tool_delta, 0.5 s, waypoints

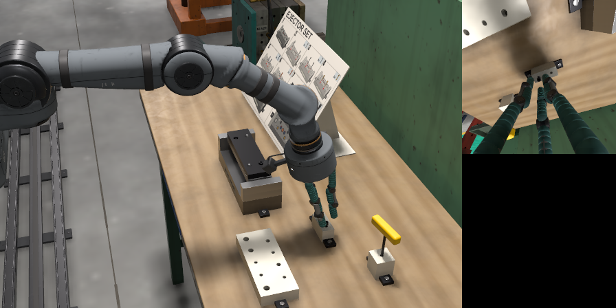R 185 900 1080, 24 97 5, -58 10 81, 24. Base. Camera 966, -1 56 83, 100 2 0

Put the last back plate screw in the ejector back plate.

R500500519 B500500500
